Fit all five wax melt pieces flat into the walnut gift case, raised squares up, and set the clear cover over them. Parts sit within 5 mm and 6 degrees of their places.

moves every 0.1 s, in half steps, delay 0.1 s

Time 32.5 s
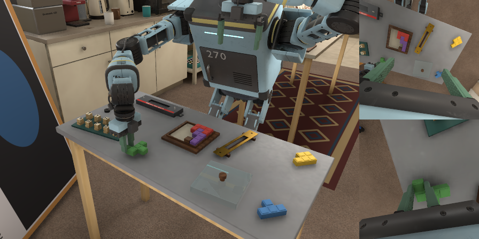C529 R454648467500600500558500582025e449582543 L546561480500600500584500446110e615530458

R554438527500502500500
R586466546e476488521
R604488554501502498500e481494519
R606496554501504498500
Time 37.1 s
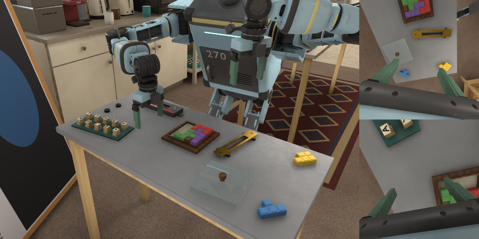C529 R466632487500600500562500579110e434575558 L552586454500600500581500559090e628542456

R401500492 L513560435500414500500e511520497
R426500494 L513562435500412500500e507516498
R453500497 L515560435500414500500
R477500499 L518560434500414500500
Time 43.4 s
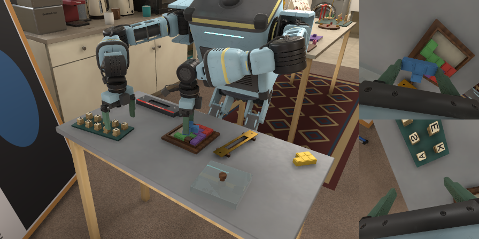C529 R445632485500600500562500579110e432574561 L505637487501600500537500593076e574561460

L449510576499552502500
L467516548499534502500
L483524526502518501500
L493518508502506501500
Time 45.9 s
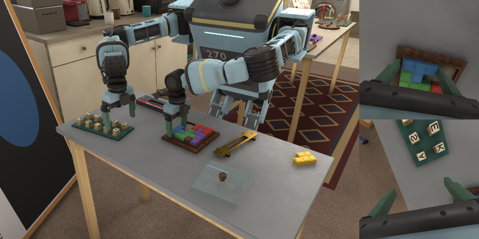C529 R445632485500600500562500579110e432575561 L498652499500600500561500579086e563570466

hold
hold
hold
L500484500
L504464499
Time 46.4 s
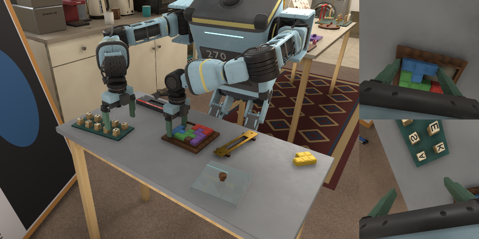C529 R445632485500600500562500579110e432575561 L498651499500600500562500579084e563570466

L524448491500494500500
L548444482500490500495
L577460471500484500500e573462459
L603484463500478500500e593472455
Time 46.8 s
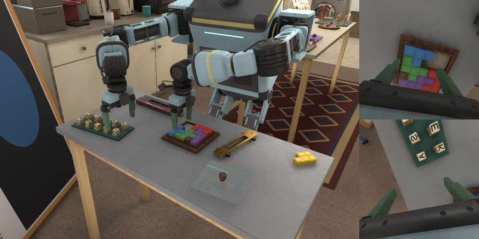C529 R445632485500600500562500579110e432575561 L505641497500600500557500582079e568564463

L615498458500476500495e607484458
L615500458500476500500e608488467
L613502460501476498495
L613502458501476498500
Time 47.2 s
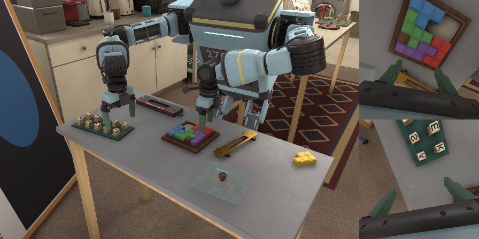C529 R445633485500600500562500579110e432575561 L532640487500600500540500592069e596559452

L613500458501476498494
L614502460499476497500e624494501
L615502458498476499500e633494513
L613500458500476500500e635500526
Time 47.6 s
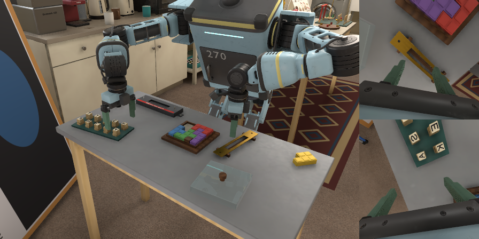C529 R445632485500600500562500579110e432575562 L554640479500600500525500597063e617559451

L615500458501476498500e639508538
L615500458501476498500e635508551
L617502459501476498500e632514565
L614500460498476499500e624516577
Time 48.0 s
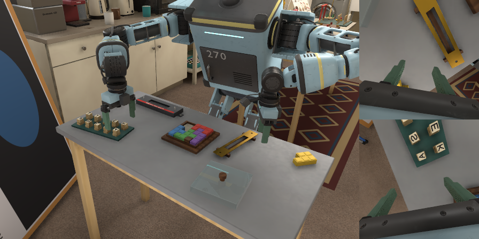C529 R445632485500600500562500579110e432575561 L581640470500600500505500600063e654561463

L617500459498474499500
L614500462501476498500
L604502465501478498500
L588504470501482498500
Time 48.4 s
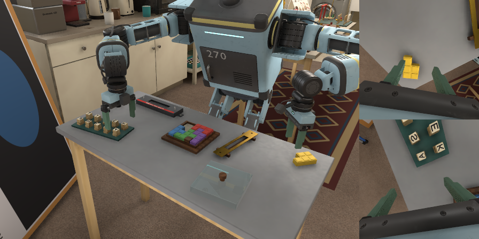C529 R445632485500600500562500579110e433574561 L604640461500600500488500599063e676566482

L563508477500486500500
L539512485500492500500
L517508493
hold
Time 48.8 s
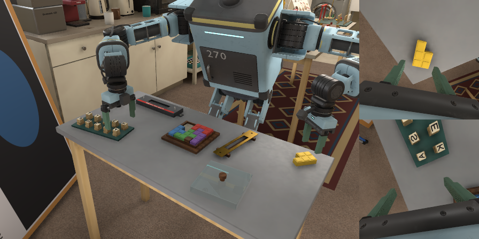C529 R445632485500600500562500579110e433574561 L614642458500600500481500598063e681567490

L500500500
hold
L499502502
L497514503
L496528507
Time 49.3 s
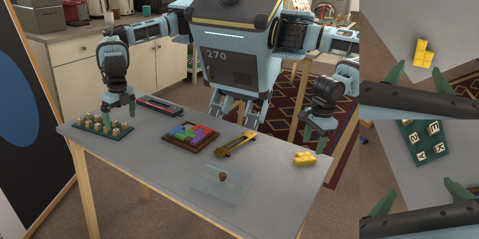C529 R445632485500600500562500579110e433574561 L614642458500600500481500598063e681567490

L496542511
L496548513
L497544508498500499500
L499532502
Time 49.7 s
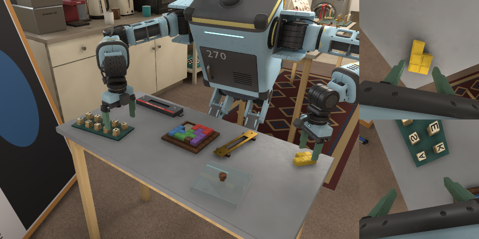C529 R445632485500600500562500579110e433574561 L613651460500600500481500598063e679567487

L500518500
hold
hold
hold
L500498500500500500495
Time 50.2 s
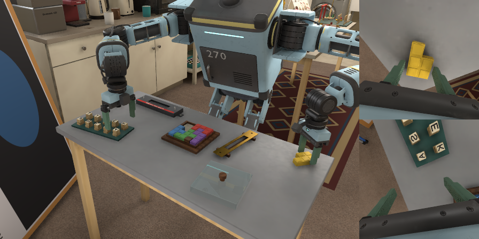C529 R445632485500600500562500579110e433574561 L613654461500600500481500598063e678567485

hold
L500500500500500500495
hold
L500500500500500500495
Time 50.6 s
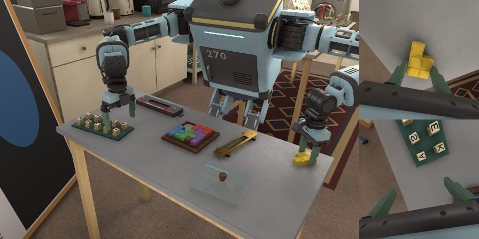C529 R445632485500600500562500579110e433574561 L613654461500600500481500598053e678567485

hold
L500500500500500500495
hold
L500490500
L500474500
L496450501
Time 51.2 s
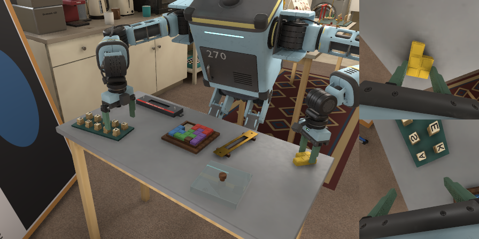C529 R445632485500600500562500579110e433574561 L613654461500600500481500598051e678567486

L489424503502498501500
L462424506502494501500
L422448512500486500500
L392474515501482498500
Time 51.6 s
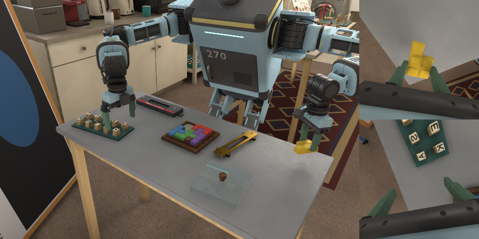C529 R445632485500600500562500579110e433574561 L607639461500600500478500597051e676566483

L379492516500480500500e398478396
L377500522499478502500e391476404
L382500532499478502500e380482418
L386498544502478501500e380486430
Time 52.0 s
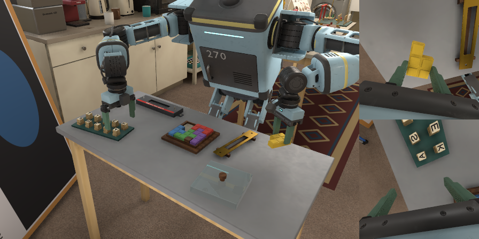C529 R445632485500600500562500579110e432575561 L585637465501600500465501594051e659562467

L391498556501478503500e377492444
L394500564499478502500e376496454
L397500569500478500500e366504466
L398498567502478501500e366504478
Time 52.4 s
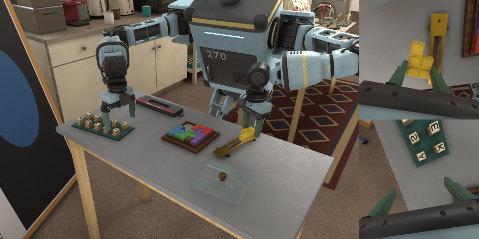C529 R445632485500600500562500579110e432574561 L559637478501600500449501586051e625560452

L397500569501478503500e368508490
L399500570499478502500e367508502
L399498570500478500500e370506511
L401500568502478501500e379510521
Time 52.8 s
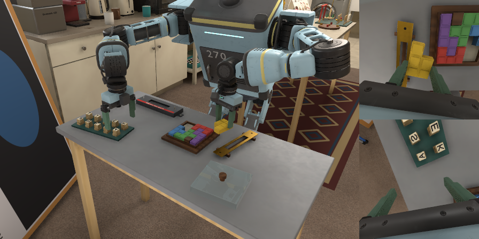C529 R445632485500600500562500579110e432574561 L540637490500600500437500578051e603561451

L399498568501478503500e381514534
L405504563499480502500e392514538
L418516555500484500500e409518539
L442528540500488500500
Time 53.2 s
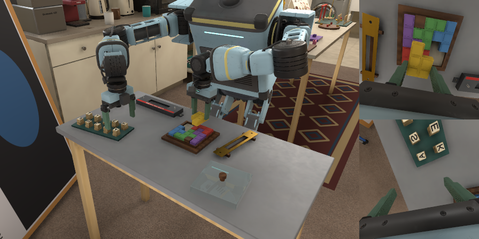C529 R445632485500600500562500579110e432575561 L517638506501600500424501566051e573565460

L468532521
L490526505499498502500
L498514499
hold
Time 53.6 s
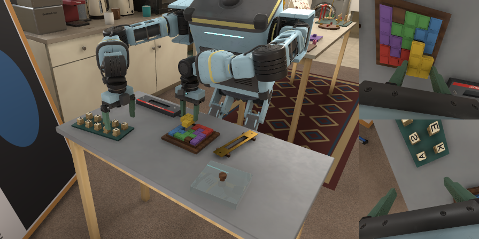C529 R445632485500600500562500579110e432575561 L511643510500600500422501562051e568568463

hold
hold
L501506503500498500500
L501512504
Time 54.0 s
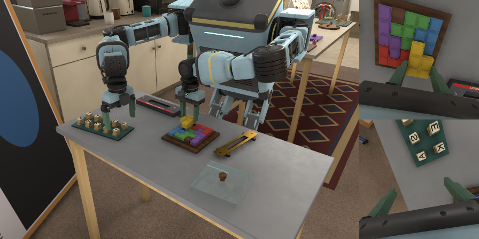C529 R445632485500600500562500579110e432575561 L511644510500600500422500562051e568569463

L501512504
L500508500
L500508500
L500510500
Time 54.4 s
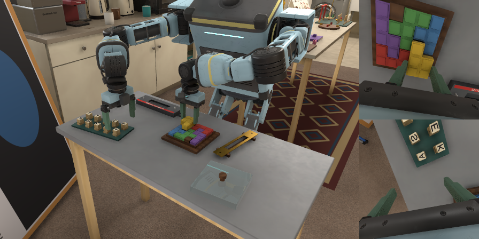C529 R445632485500600500562500579110e432575561 L511646511500600500421500561051e568570463

hold
hold
hold
L501504498501500498500
L499506497501502496500
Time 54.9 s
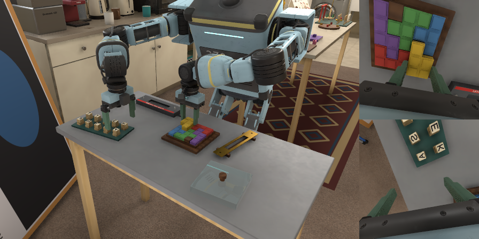C529 R445632485500600500562500579110e432575561 L511647511500600500421500562051e567571463

L499508497
L499508497
hold
L500502500500500500510
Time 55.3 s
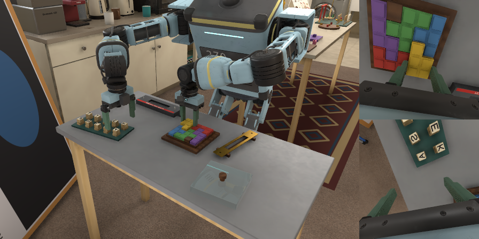C529 R445632485500600500562500579110e432575561 L511649510502600500422501562051e567572464

L500500500500500500507
hold
hold
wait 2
L500482500
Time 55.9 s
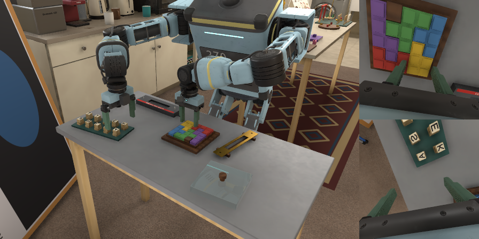C529 R445632485500600500562500579110e432575561 L511649510502600500422501562058e567572464

L501462496500500500495
L506444475499506502500
L515440448501512503500
L525460413501518503495
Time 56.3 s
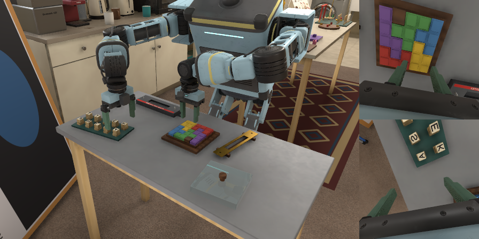C529 R445632485500600500562500579110e432575561 L511642508501600500423501563053e569568462

L530484390499524502500e577478466
L534498380500526500500
L532500380500526500500
L534500379500526500500
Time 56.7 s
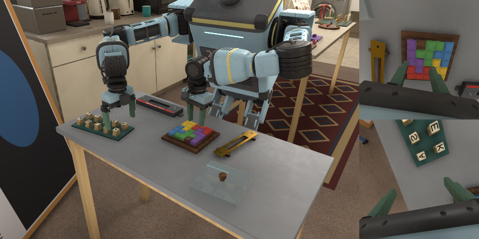C529 R445632485500600500562500579110e432575561 L518637484500600501436500576048e589563454

L534500380498528499500
L534500379498528499497
L534500380500528500500
L533500382500526500500e537500496
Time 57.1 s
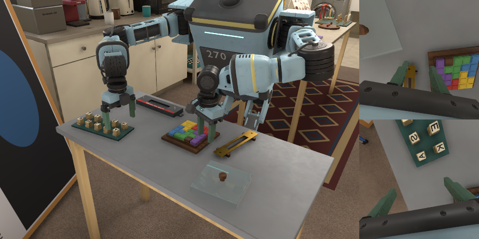C529 R445632485500600500562500579110e432575561 L525637458501600500452500588045e600564452

L533500382497526501500e524494497
L530498392497524501500e513498498
L525498405500522500500
L520502433500516500500
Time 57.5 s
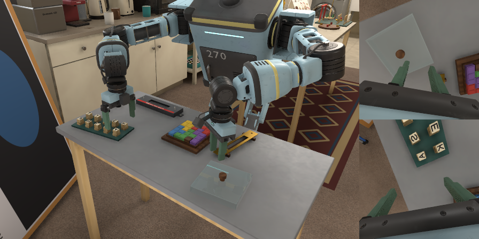C529 R445632485500600500562500579110e432574562 L531637436500600500467500594045e604563451

L510500457498510499500
L505500478498506499500
hold
hold
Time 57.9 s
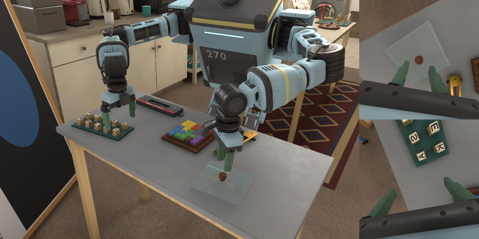C529 R445632485500600500562500579110e432575561 L534637426501600500475500597045e604565451

L500500500
L500502500
L502516501
L501532503
L501546503
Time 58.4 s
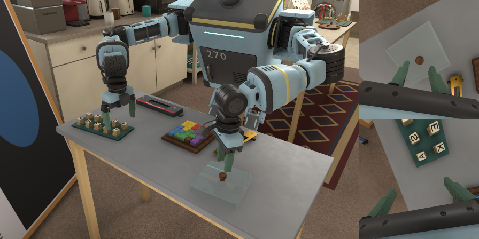C529 R445632485500600500562500579110e432574561 L534638426501600500475500597045e604565451

L501550503
L502544501
L500532500
L500518500
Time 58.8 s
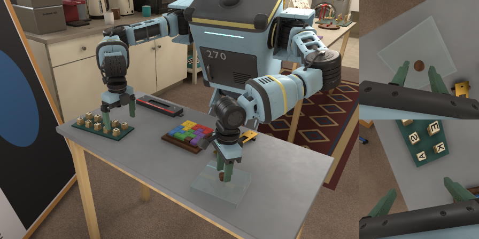C529 R445632485500600500562500579110e432575561 L534648426501600500475500597045e603570451

hold
hold
L500500500
L500500500500500500493
hold
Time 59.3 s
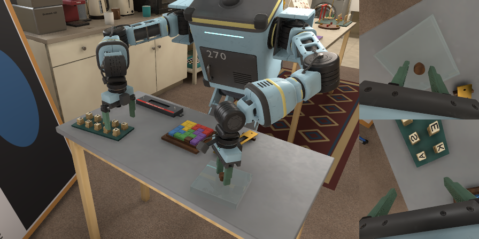C529 R445632485500600500562500579110e432575561 L534650426500600500476500597039e603571452

L500500500500500500493
hold
L500500500500500500493
hold
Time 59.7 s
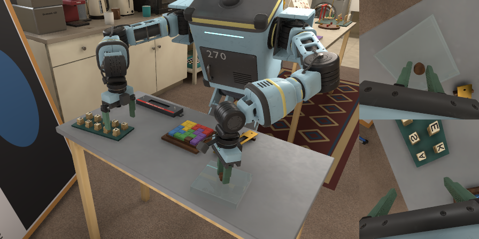C529 R445632485500600500562500579110e432575561 L534650426500600500476500597026e603571452

L500500500500500500493
hold
L500496500
L500482500
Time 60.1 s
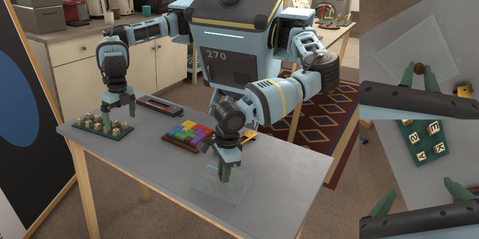C529 R445632485500600500562500579110e432575561 L534650426501600500476500597023e603571452

L500460500499500502493
L499430504
L496412513
L484428549500502500500
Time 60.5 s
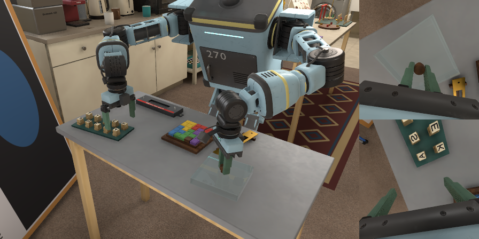C529 R445632485500600500562500579110e432575561 L534639427500600500476500597023e605567451

L473462586501504498500e496472501
L466486607501506498500e485484501
L463496612502506501500e474492502
L465500613502506501500e467492504
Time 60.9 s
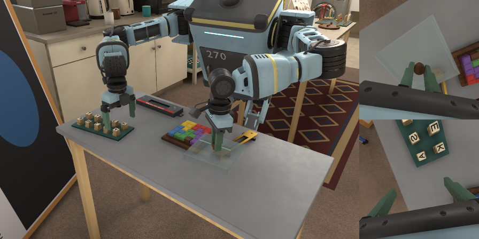C529 R445632485500600500562500579110e432575561 L528632445500600499478501598023e604561451

L464500614500508500500
L465500613500506500500
L464500614502506501500
L464500614502506501500
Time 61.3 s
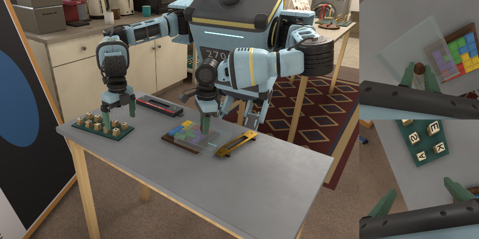C529 R445632485500600500562500579110e433574561 L521632469500600500483500599023e596560452

L465502611501506498500
L468510601501506498500
L473518588
L484528556499502502500
